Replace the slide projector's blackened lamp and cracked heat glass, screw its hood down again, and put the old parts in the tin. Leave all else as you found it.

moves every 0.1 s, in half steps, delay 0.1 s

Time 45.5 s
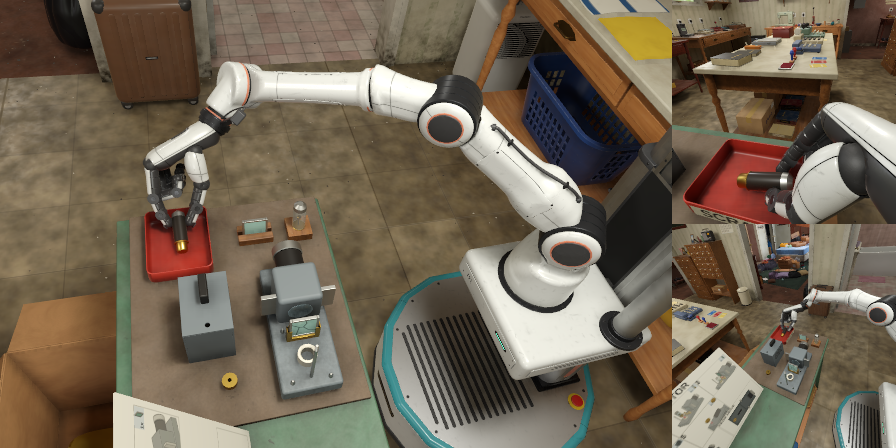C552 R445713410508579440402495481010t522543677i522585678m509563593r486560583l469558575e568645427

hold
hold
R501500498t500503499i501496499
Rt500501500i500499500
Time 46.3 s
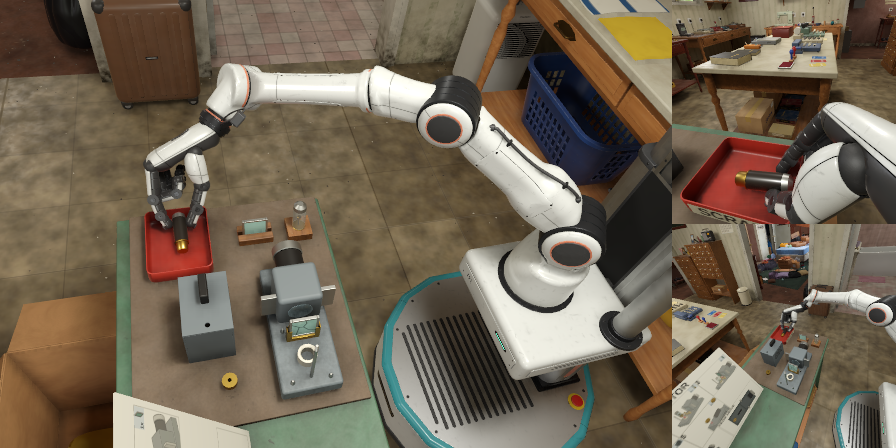C552 R445714410507580440402495481013t522541677i522586679m509563594r486560583l469558575e568645427

R503482503t500495500i499507500m500499502r500499502l500500501
R504470508t500490500i500513500m500498505r500497504l501499505
R506454513502502501500t500489500i500513500m499499507r500497505l501498506
R512446515504506501500t500494500m499500507r500498505l501499505
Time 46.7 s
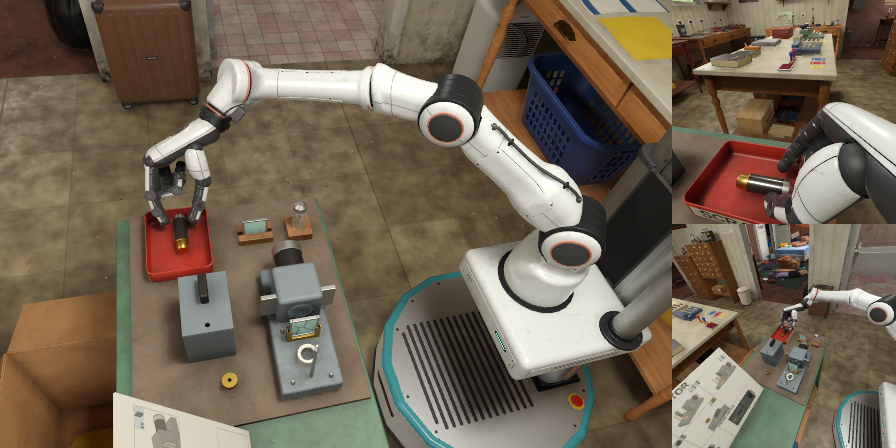C552 R445710411507580440402494481022t522535677i522594679m510562596r486558585l469557577e569644427

R528444510508512503500t500499500m500500506r500500503l501499503
R545448505510518501500i500501499m500500503r500500503l500500503
R556452498515524501500m500500502r500500503l500500502
R561458496516526501500
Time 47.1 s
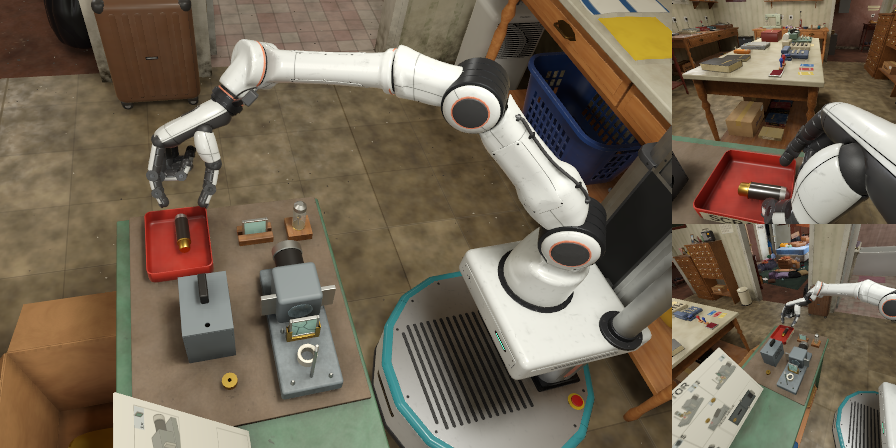C552 R450699414501582443401494489032t522530677i522603678m509561604r486556591l470555583e578631425

R566458493516528501500r500501502
R572462495518530502500
R574466494518530502500
R577472493519530500500
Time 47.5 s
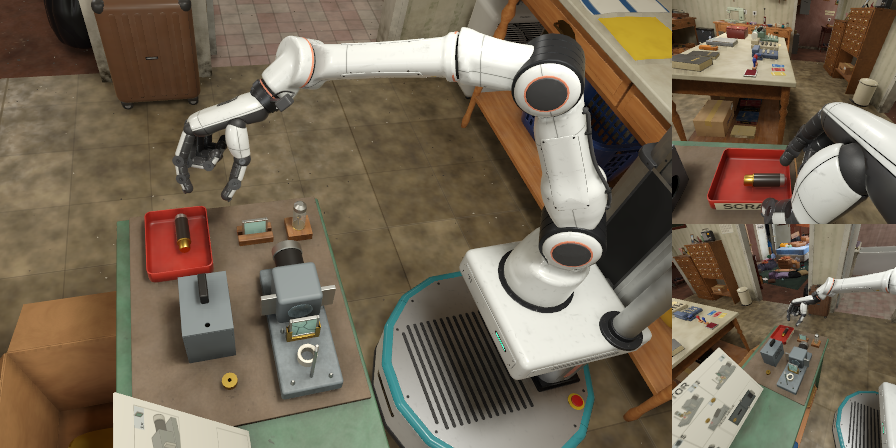C552 R463691414487588454401491511031t522530677i522603678m509561605r486557594l469556584e600613415

R575482492519528500500
R570490492517526500500
R565494495515524499500
R554496495515520499500
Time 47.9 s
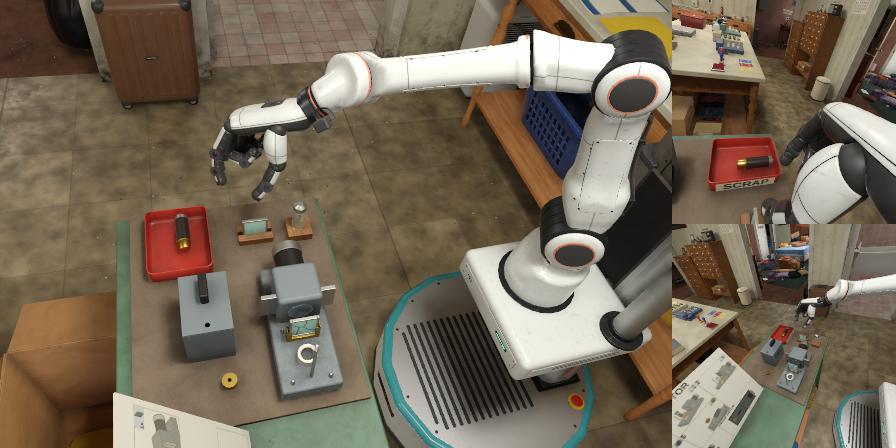C552 R478687414476592469406487531031t522530677i522603678m509561605r486557594l469556584e622604406

R546498495513516498500
R542500495511516499500
R539500497509516499500
R540500495509514499500
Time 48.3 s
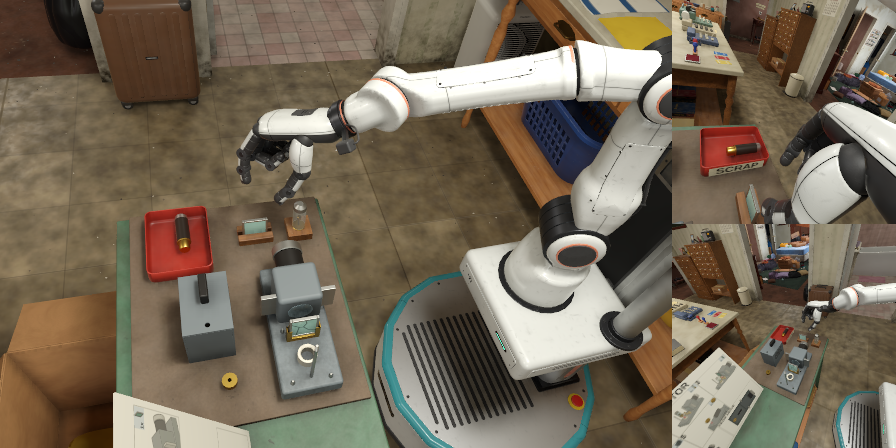C552 R488686414471594481412482544031t522530677i522603678m509561605r486557594l469556584e636603403

R539500497509514499500
R539502497511516499500
R542502495511516499500
R546502497511518499500
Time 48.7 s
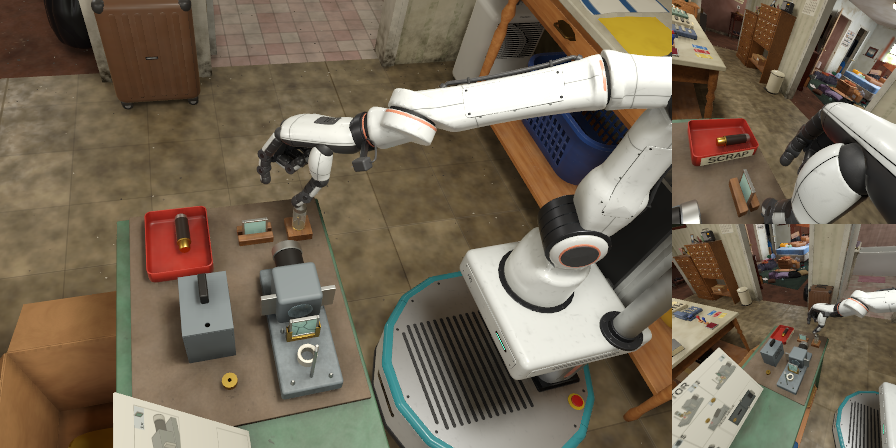C552 R497687413469594490418478552031t522530677i522603678m509561605r486557594l469556584e645603402

R541500497511518499500
R530500498509514499500
R517500500505508498500
hold
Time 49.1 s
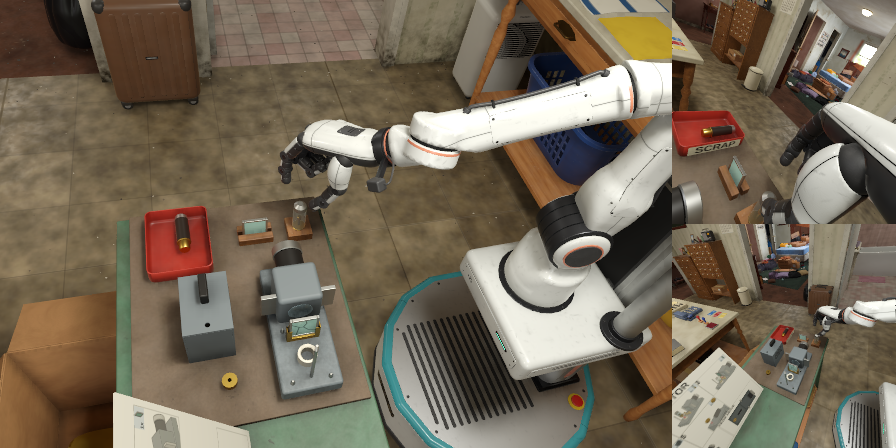C552 R505686413467594500425473560031t522530677i522603678m509561605r486557594l469556584e653604403

R500500500
hold
R500500500500500500500
hold
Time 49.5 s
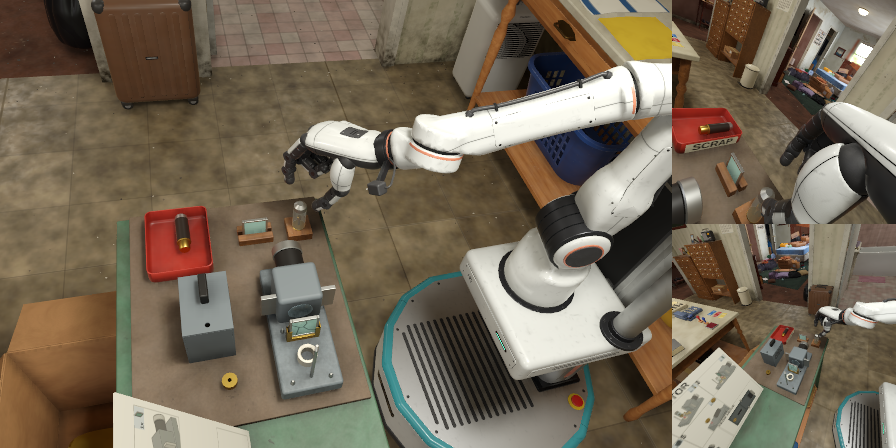C552 R506687413468595502425473561031t522530677i522603678m509561605r486557594l469556584e653604403

hold
R499512502t499505500i499497500
R499526502
R497534501t500505500i500496500
R497534501t500505500i500496500
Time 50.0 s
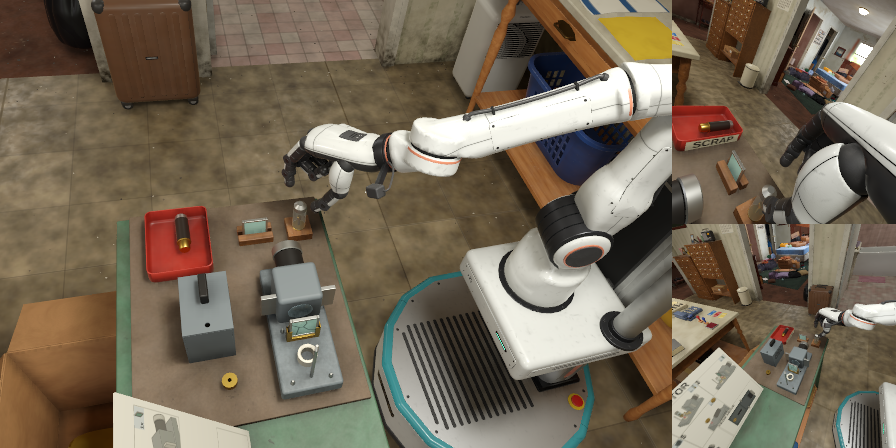C552 R506689413468595502425474561027t521534677i521601678m509561605r486557594l469556584e652603403

R500534500t500504500i500496500
R500532500t500504500i500496500
R500528500t500504500i500496500
R500522500t500504500i500496500
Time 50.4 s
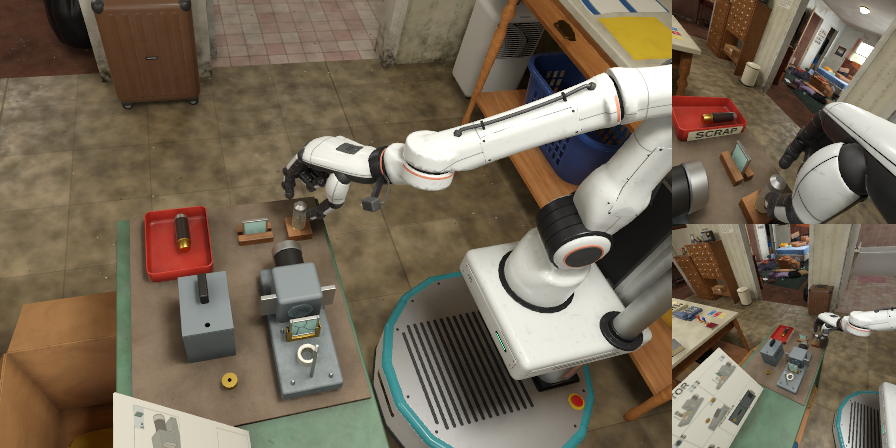C552 R505697413468595501425473561020t521539677i522597678m509561605r486557594l469556584e648603403

R502514501t500504500i500496500
R502510501t500504500i500496500
Rt500504500i500496500
Rt500501500i500495500
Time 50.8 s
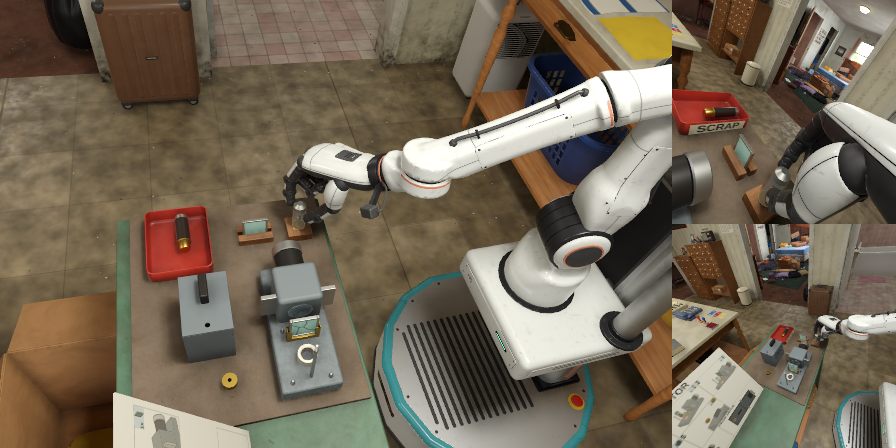C552 R505701413468595501425473561012t522544677i522593678m509561605r486557594l469556584e646603403

Rt500502499i500498499
Rt500506498i500494498m500501498r500500497l501500498
Rt501511497i501491497m500500495r500500496l501501496
Rt501511497i501491498r500500496
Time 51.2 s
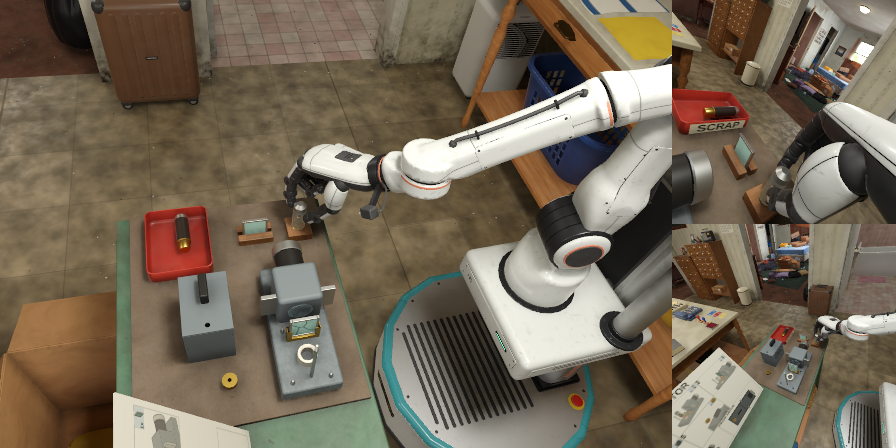C552 R505701413468595501425473561010t522545677i522591678m509562604r486557593l470556584e646603403

R499500502i501491498m500500495r500500496l501501496
R499500504m500500496r500500496l501501497
Rm500500496r500501496l501501497
Rm500500496r500501496l500501497
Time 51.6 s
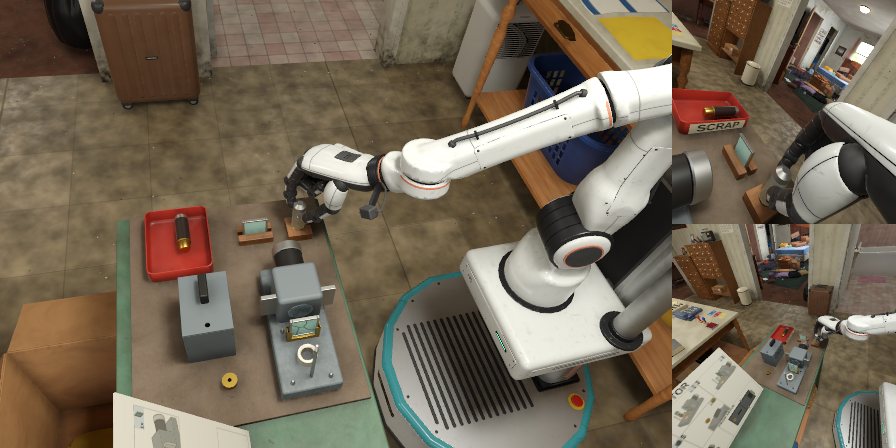C552 R505701413468595501425473561009t522546676i522590678m509562598r486557587l470557579e646603402

Rm500500496r500501496l500501497
Rt500510497m500500496r500501496l500501497
R500492500m500501496r499501497l500501497
R500480500
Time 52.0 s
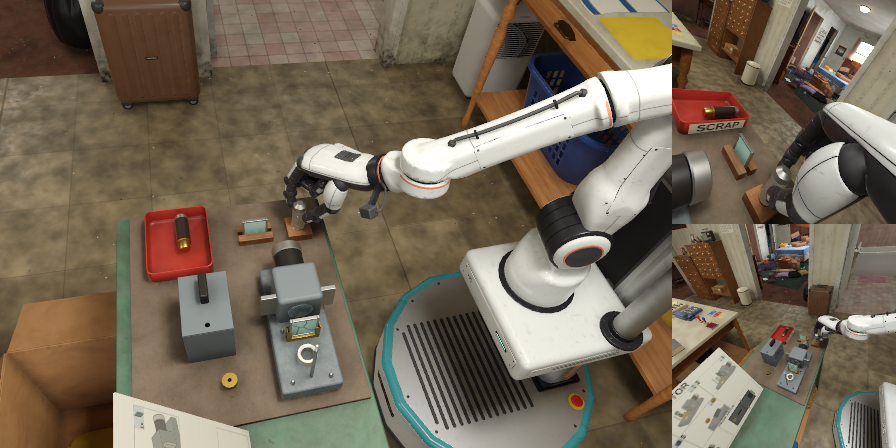C552 R505701414468595501425474561009t522546676i522590678m509562593r486558582l470559575e646603402

R499466497m500502498r499502498
R498456495500498500500
R496446488500494500500
R491438476500490500500
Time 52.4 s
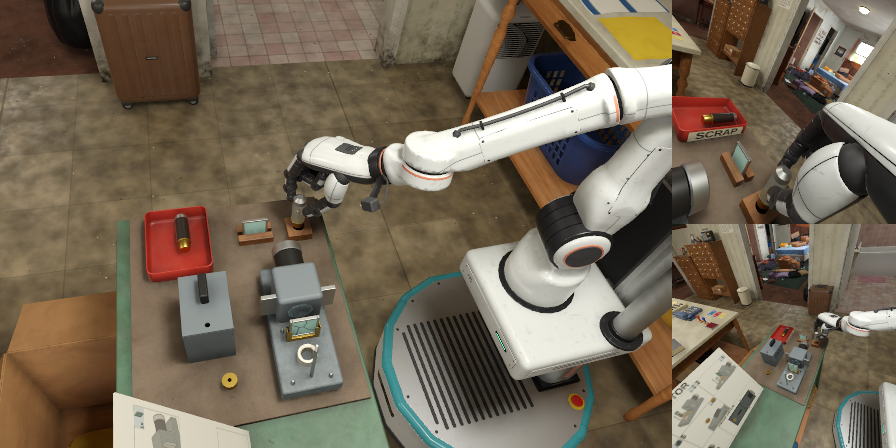C552 R505695413467595501425473561010t522546676i522590678m510564589r485560580l469559573e649603403

R487426464500486500500
R487422453499484497500
R490426442499482497500
R496438425499480497500
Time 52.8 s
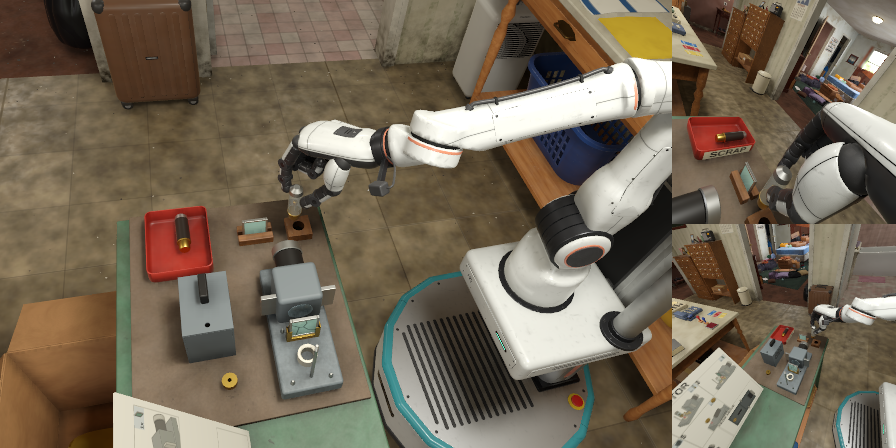C552 R503680406468595499420474554010t522546676i522590678m510564589r485560580l469559573e653604403

R503454412499480497500
R509470406496480499500
R513484401496480499500
R515494401497482497500
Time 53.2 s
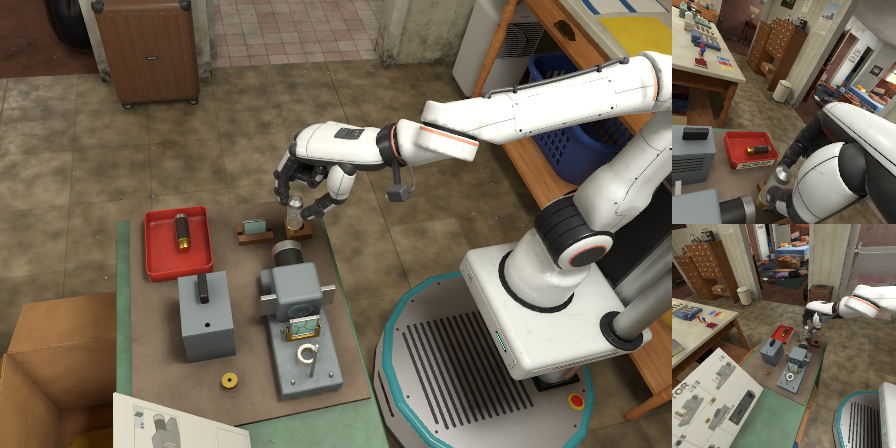C552 R503670387470595494413475542010t522546676i522590678m510564589r485560580l469559573e654604405

R517500400497482497500
R517502400496482499500
R517502402496482499500
R516502400497482497500
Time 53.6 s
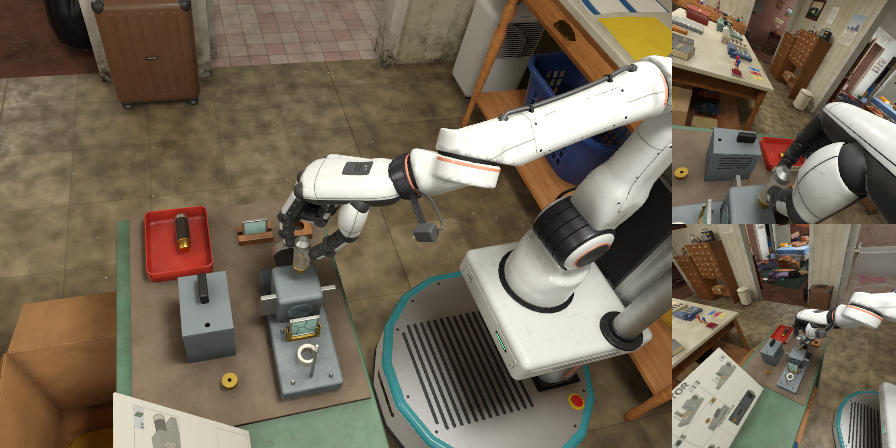C552 R507669365472596490408476530010t522546676i522590678m510564589r485560580l469559573e652604407

R515504406497484497500
R513510418499486497500
R511526438498488499500
R506544464496492499500
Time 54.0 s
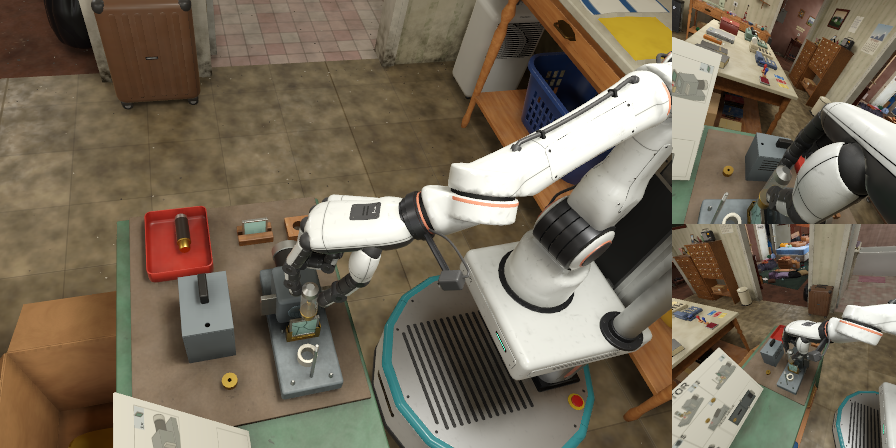C552 R511670345475596487404478520010t522546676i522590678m510564589r485560580l469559573e647603406

R503556486
R501558498
R501550503
R501536503
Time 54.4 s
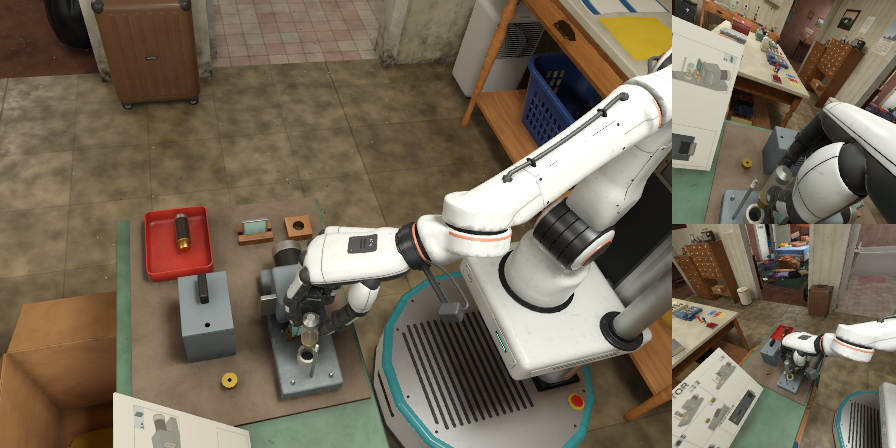C552 R511681340476596485404479517010t522546676i522590678m510564589r485560580l469559573e643603405

R501522503
hold
hold
hold
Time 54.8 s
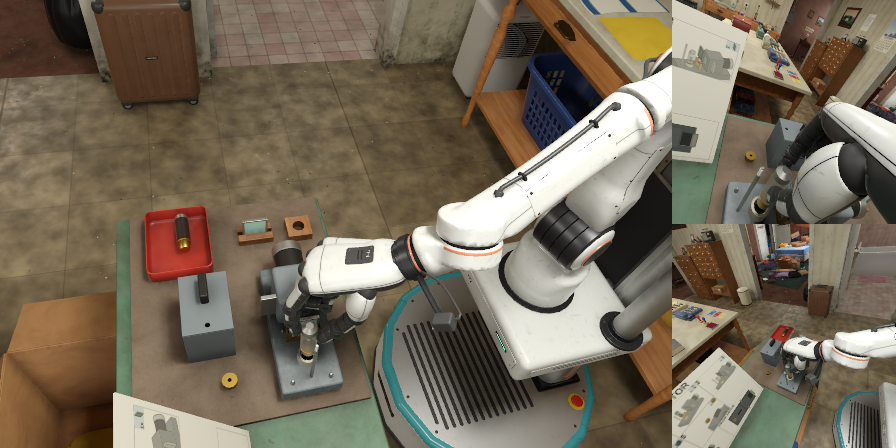C552 R511686340476596484404479517010t522546676i522590678m510564589r485560580l469559573e642603404

hold
R502500501
R504502499502500505500
R506504500504500508500
R504506499
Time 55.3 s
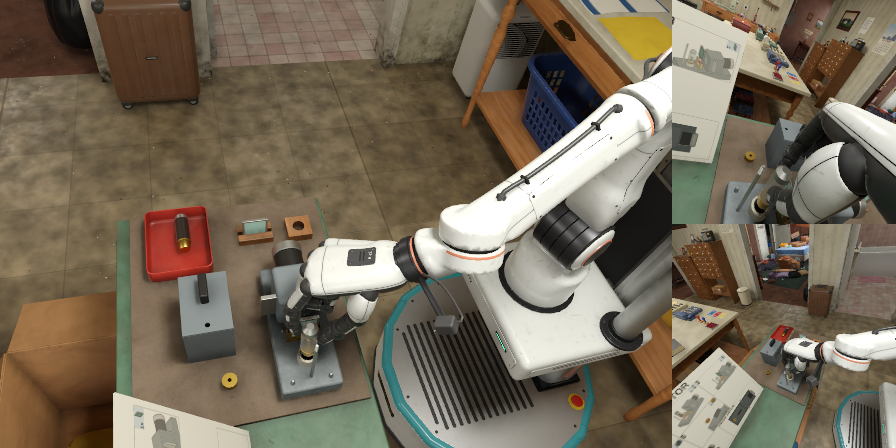C552 R512687340474596486404477516010t522546676i522590678m510564589r485560580l469559573e643603404

R502508501
R500510500
R499508502
R501508503
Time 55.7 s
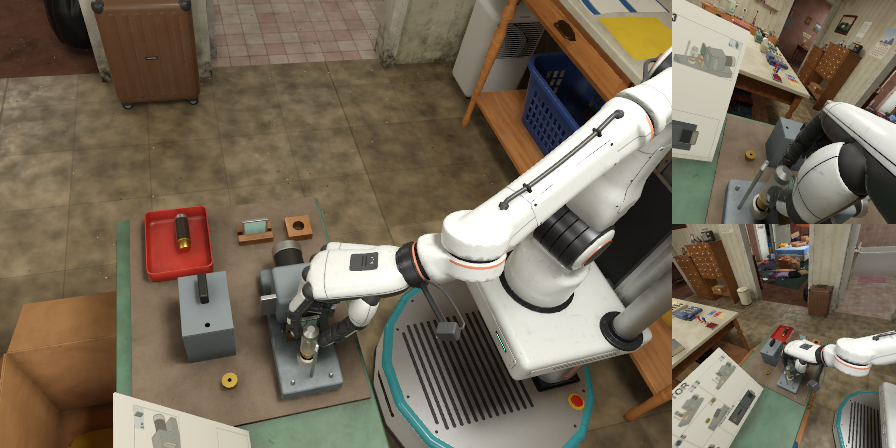C552 R512688339473595486404475516010t522546676i522590678m510564589r485560580l469559573e642603404

R501508503
R502508501
R500508500
R499508502
